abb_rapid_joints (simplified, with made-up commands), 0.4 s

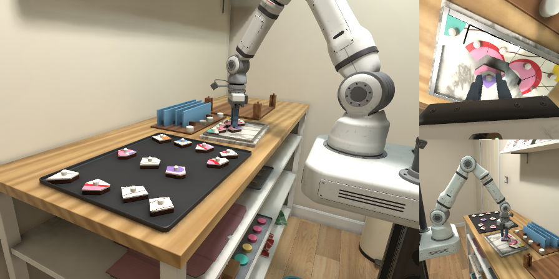R joints 19 28 119 0 33 -51, 488 -144 929, 0 1 -100, 53 -85 -1, 26. Torso joints 538. Base. Camera 107 847 1200, 42 -85 -31, -89 -45 4
MoveAbsJ [18.7,28.0,119.3,0.4,33.0,-51.1], v10, fine, tool0;
g_MoveTo 26.1;
Set_torso [538.1];
Set_base [0.0,0.0,0.0];

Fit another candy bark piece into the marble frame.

MoveAbsJ [18.6,25.1,119.2,0.2,35.6,-47.4], v60, fine, tool0;
Set_base [-0.1,0.0,0.0];
